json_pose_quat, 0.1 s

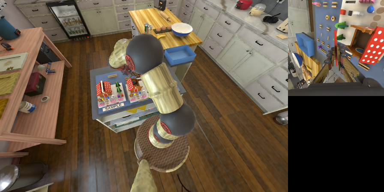R 532 -182 183, -6 -63 -78, 8 77 -63, 6. Base. Camera 29 150 836, 39 -31 -87, -62 -79 0
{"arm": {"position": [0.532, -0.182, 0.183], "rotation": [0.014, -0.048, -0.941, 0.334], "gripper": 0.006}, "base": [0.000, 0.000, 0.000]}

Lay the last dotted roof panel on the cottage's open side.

{"arm": {"position": [0.523, -0.154, 0.169], "rotation": [0.046, -0.113, -0.923, 0.364], "gripper": 0.000}}
